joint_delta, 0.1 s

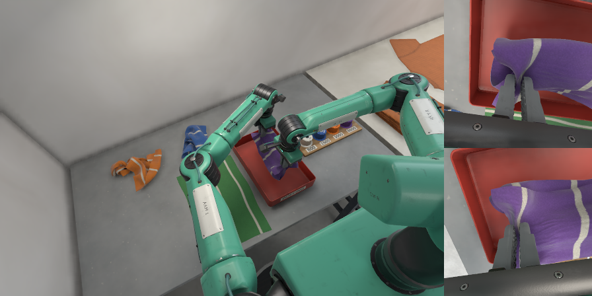R joints 84 38 -96 119 -99 84 -9, 472 -125 145, 1 0 -100, 100 1 1, 6. L joints 78 -5 -82 60 75 -92 -26, 644 -129 147, 0 0 -100, -100 0 0, 9. Torso joints 691. Base. Camera 87 242 957, 56 -18 -80, -42 -90 -9

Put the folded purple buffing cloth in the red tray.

R474497484489469482497501 L478496491486483522493497 B500500500
